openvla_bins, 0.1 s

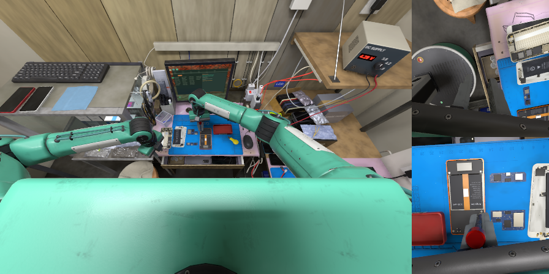R -32 -52 832, 4 70 72, -99 12 -6, 6. L -237 76 683, 0 49 87, 41 -79 45, 26. Base. Head 0 60. Camera 765, 0 -50 -87

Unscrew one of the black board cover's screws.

129 128 128 129 149 163 0 128 128 128 128 128 128 60 128 128 128 128 128
